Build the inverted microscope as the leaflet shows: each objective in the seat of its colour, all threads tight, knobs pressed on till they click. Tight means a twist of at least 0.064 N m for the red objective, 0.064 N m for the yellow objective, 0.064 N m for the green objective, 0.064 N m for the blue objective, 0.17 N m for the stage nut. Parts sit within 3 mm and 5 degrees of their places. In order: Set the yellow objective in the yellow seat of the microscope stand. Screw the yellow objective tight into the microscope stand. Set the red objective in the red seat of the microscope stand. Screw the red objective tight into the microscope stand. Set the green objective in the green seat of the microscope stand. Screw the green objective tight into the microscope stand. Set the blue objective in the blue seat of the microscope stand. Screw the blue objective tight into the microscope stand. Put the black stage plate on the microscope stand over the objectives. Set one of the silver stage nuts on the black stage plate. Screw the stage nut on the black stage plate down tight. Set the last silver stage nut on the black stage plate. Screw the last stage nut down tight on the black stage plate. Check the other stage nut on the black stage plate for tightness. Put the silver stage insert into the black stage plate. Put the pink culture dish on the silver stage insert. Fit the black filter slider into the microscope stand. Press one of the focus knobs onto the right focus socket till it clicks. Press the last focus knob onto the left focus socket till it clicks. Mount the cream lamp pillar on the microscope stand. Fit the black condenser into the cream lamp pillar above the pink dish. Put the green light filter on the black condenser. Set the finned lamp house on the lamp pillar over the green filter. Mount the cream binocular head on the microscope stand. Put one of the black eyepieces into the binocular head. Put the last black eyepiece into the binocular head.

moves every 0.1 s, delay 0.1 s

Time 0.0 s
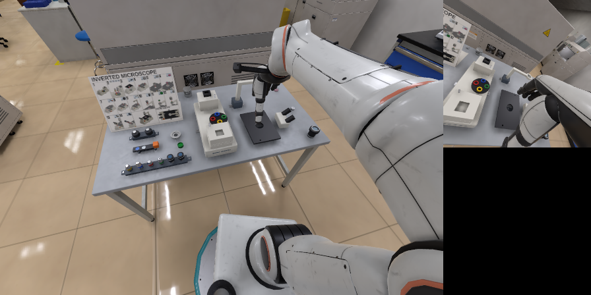C553 R535603383500600500509500600136t521485675i530648677m506649678r482650673l460647646e542531247

hold
Ri499500500m500498500
Ri497500500m500473498r500485502l500497502
Ri494500500m501437479r501441491l502469509
Ri493500499m502424446r502417458l509424494
Rm503447440r503432425l510415454
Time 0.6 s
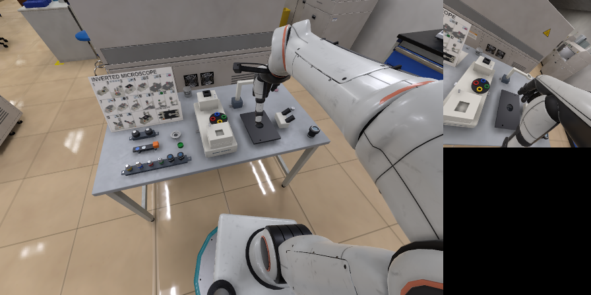C553 R535603383500600499509501600117t521484675i525648677m506597665r483605669l462624654e542531247

Rm502479459r502471436l506448436
R500500500m501496485r501495468l501487452
Rm500499492r501500493l500502483
Ri500501500m500500494r501500497l501502492
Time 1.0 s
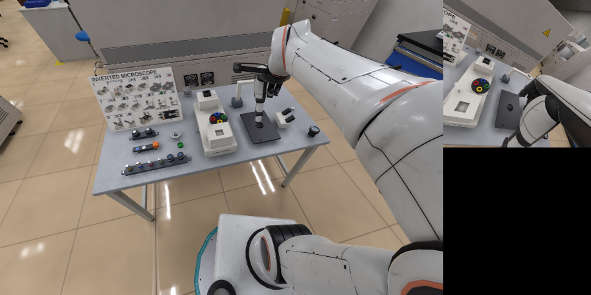C553 R535603383500600500509500600097t521484675i522643678m509562612r485557596l469554590e542531247

R497497499t500506501i500496500m500500495
R490493497t500511501i500490500
R476494496t500514501i500488500
R460499495t500513500i500489500
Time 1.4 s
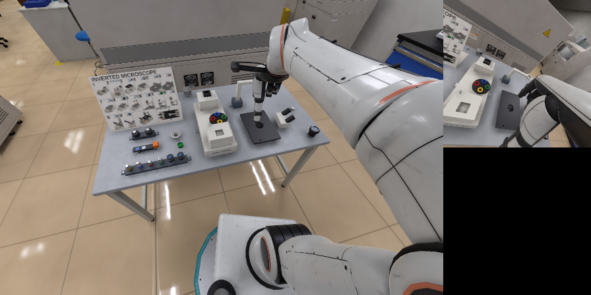C553 R533602382500600500509500600087t522491676i522637678m509562606r486557594l470555585e542532247

R447505496t500512500i500488500
R440509497t500512500i500488500
R437512500500499501500t500512500i500489500
R436513502500498501500t500511500i500488500
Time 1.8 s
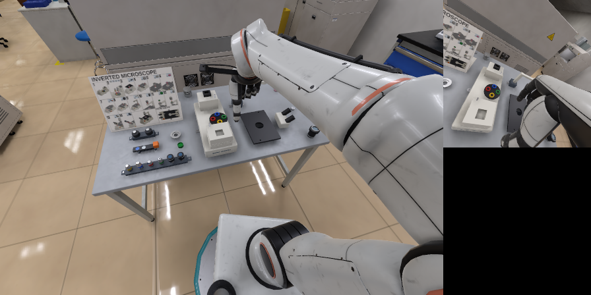C553 R508604381501600500509500600060t522509677i522619678m509562605r486557593l470555585e546531253

R436514503t500510500i500488500
R438514503t500510500i500488500
R438515502499498501500t500510500i500488500
R438517500t500510500i500495500
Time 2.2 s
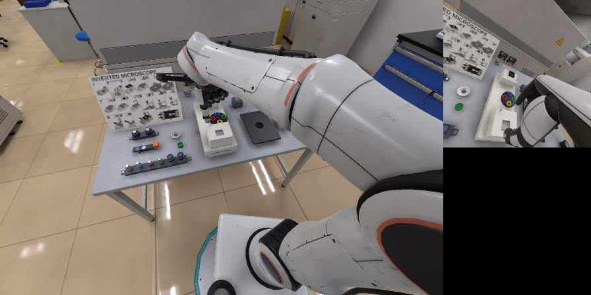C553 R484609382502600500508500600041t522521677i522606678m509562605r486557593l470555585e541530264

R438518498t500510500i499494500
R440518496500499502500t500499500i500497500
R441519492500498502500t501507499i501487498m500500498r499501498l500500498
R441520486t500502500i500498500m500500501r499500500l500501500
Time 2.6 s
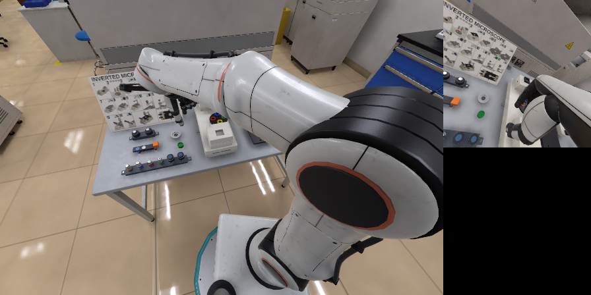C553 R454618381502600499506501600028t522530677i522598678m509562605r486557593l470555585e526533279

R443521481500498501500t500504500m500500501r500500501l500500501
R445523477t500504499i500499499m500500501r500500501l500500501
R448524473500498501500t499502500i499502500
R450525469i499502500
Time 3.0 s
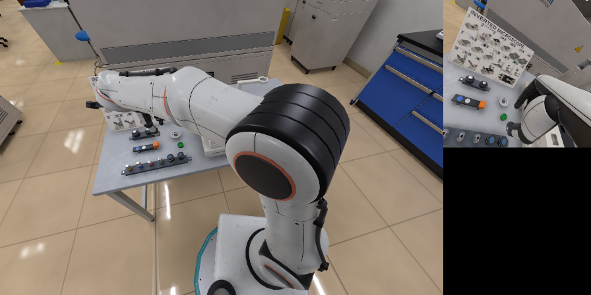C553 R432627374502600499504501600021t522535676i522594678m509562606r486557594l469556585e515536283

R451526467
R452527468500499501500l501500500
R452528471500498501500
R453529475
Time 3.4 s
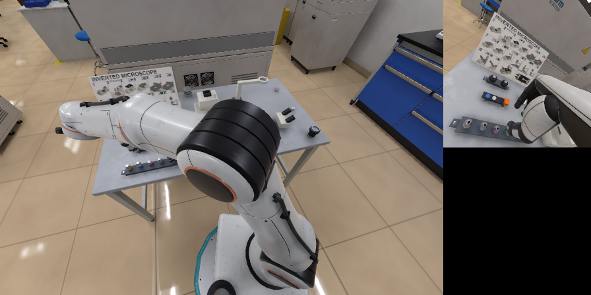C553 R407639359502600500502500600021t521536676i522596678m509562605r486557593l470556585e497545284

R460527481
R469524488
R482517494
R493512498
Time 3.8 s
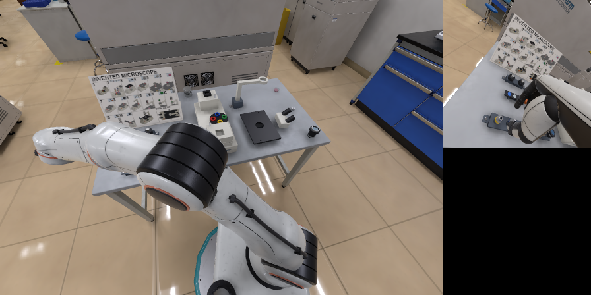C553 R391651352503600500502500600021t521536676i522596678m509562605r486557593l470556585e485554285

R499507500
R501504501
R501501501
hold
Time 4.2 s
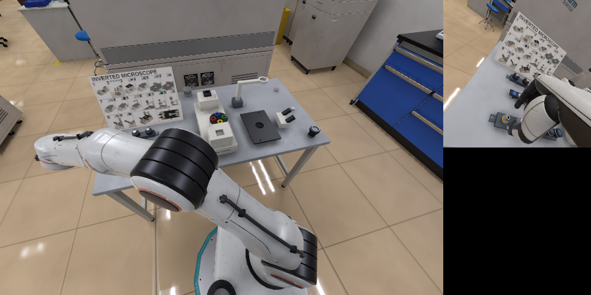C553 R390654352502600499502500600021t521536676i522596678m509562605r486557593l470556585e484554285

hold
hold
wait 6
R502498499
hold
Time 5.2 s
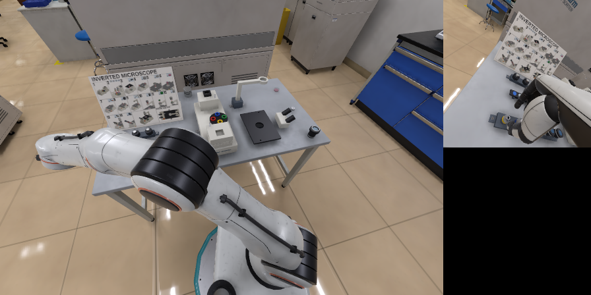C553 R390654352501600499502501600021t521536676i522596678m509562605r486557593l470556585e485554285

hold
hold
R501508501
R502517502
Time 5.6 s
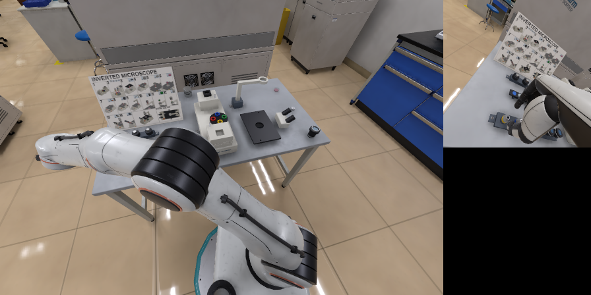C553 R390655352501600500501500600021t521536676i522596678m509562605r486557593l470556585e484554285

R503524501
R502525501500500501500
R502522500
R501516500
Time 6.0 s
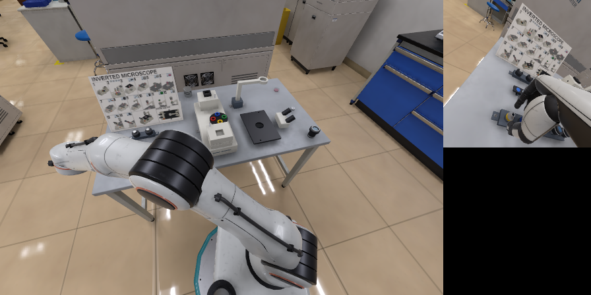C553 R390666353501600499501501600021t521536676i522596678m509562605r486557593l470556585e482557287

R501507499
R501502499
hold
Rt500502500i499498500
Rt500505500i500496500
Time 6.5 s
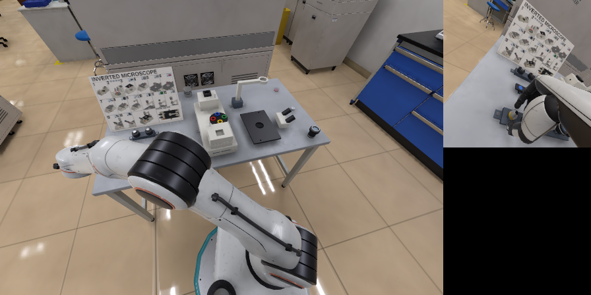C553 R390668352501600499501501600021t521536676i522596678m509562605r486557593l470556585e481558287

Ri500495500
Rt500504500i500495500
Rt500504500i500495500
Rt500504500i500495500
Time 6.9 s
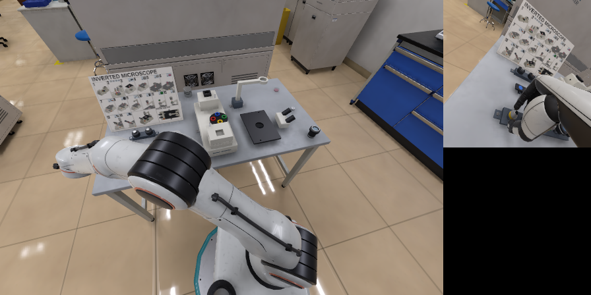C553 R390668352501600499501501600013t521542676i522591678m509561605r486557593l470556585e481558287

Rt500504500i500495500
Rt500504500i501495500
Rt500499500i500497500
Rt501504499i501494498m500500499r500500499l500500499
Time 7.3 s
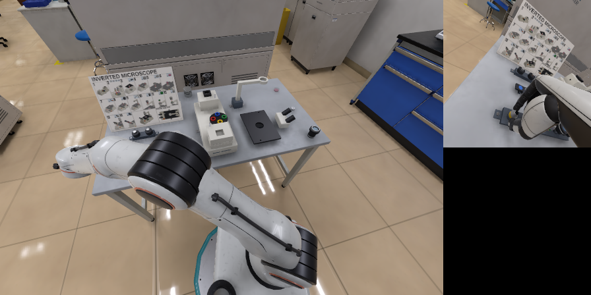C553 R390668352501600499501501600007t521545677i522586679m509561605r486557593l470556585e481558287

Rt501510497i502489496m500500496r500500496l500500496
Rt501516495i502486495m500500495l501500496
Rm500500495r500500496l501501496
Rt501515496m500500495r500500496l501501496
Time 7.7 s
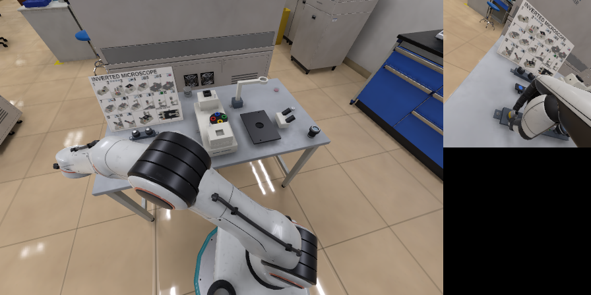C553 R390668352501600499502501600006t521546676i522584678m509562601r486557590l470556581e481558287

Rm500500496r500501496
Rm500500496r500501496l501501497
Rm500500496r500501496l500501497
R501497500
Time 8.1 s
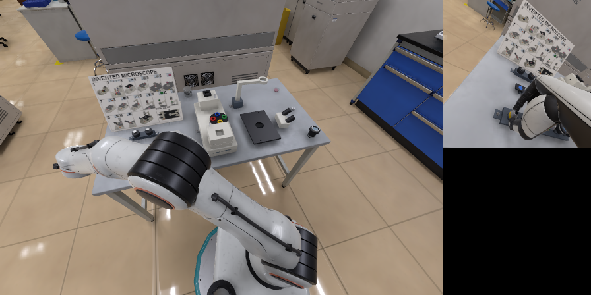C553 R390668352501600499502501600006t521546676i522584678m509562596r486557585l470557577e481558287

R501490500m500500496r500501497l500501497
R502481501
R506468506m500501496r499502498l500501498
R511459513500501500500
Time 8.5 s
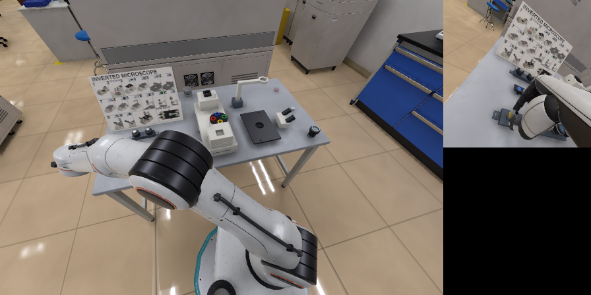C553 R391663353501600499501501600006t521546676i522584678m509562591r486558581l469559573e484555286

R520457524
R528461534500502500500m500501499r500502499
R534468543500503500500
R536475548500504500500
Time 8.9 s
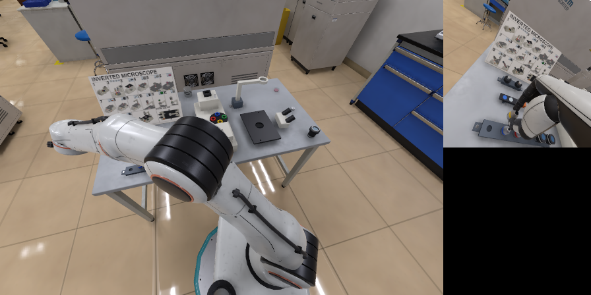C553 R400645365500600500504500600007t521546676i522584678m509564589r486560580l469559573e493549289

R538481549500504500500
R540485548500505500500
R544487546501505500500
R548490543501505500500
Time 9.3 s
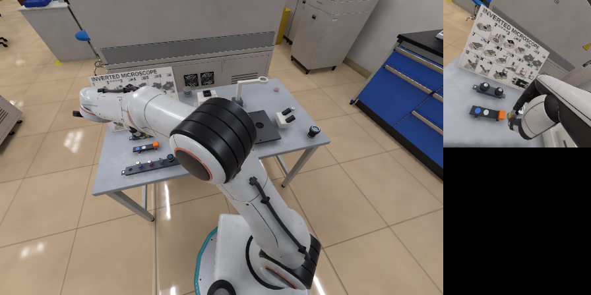C553 R415639383500600498509502600007t521546676i522584678m509564589r486561580l469559573e498547294

R553493537501505500500
R557496530501505499500
R560497524501505499500
R562499520501504500500
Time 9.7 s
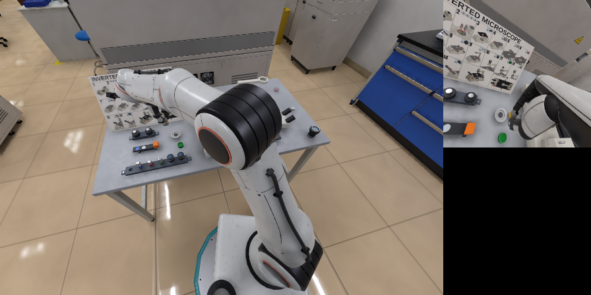C553 R440636401500600499517501598007t521546676i522584678m509564589r486561580l469559573e510543297

R564501516501504500500
R564502513501505499500
R563503512500504499500
R563506512500503499500
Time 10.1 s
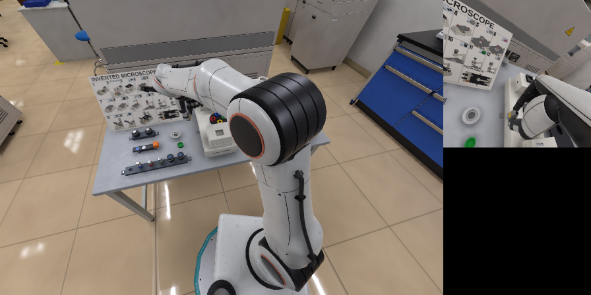C553 R467637408500600499523501597007t521546676i522584678m509564589r486561580l469559573e521538295

R562509515501503499500
R556511516501503499500
R544513515
R531514512
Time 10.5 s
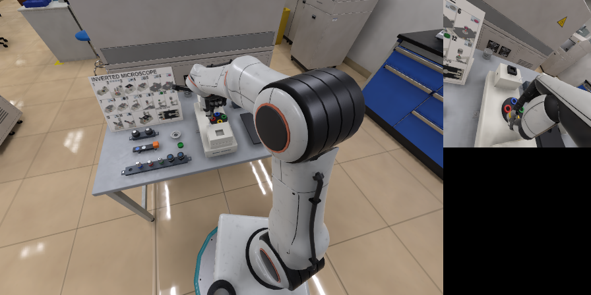C553 R492642415500600499527501596007t521546676i522584678m509564589r486561580l469559573e527537296

R517512506
R507509502
R501505500
R500503499
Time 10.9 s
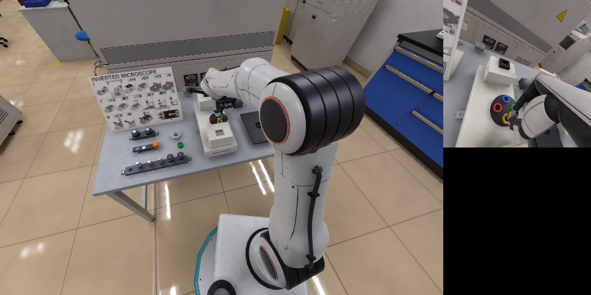C553 R498647418500600499527501596007t521546676i522584678m509564589r486561580l469559573e528538299

hold
R501499499
hold
hold
hold
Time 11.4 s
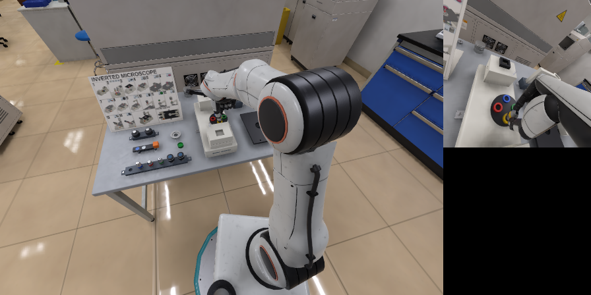C553 R498648418501600499527500596007t521546676i522584678m509564589r486561580l469559573e528538299

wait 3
R500498498t503515496
hold
hold
R501499499
hold
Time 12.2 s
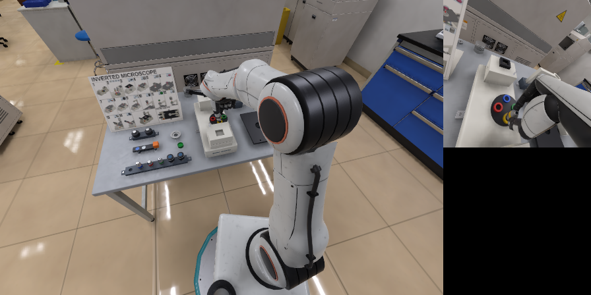C553 R498648418501600499527500596007t522546676i522584678m509564589r486561580l469559573e528538299

R501501499500500501500
R501502499
R502503499499500501500
R502502498
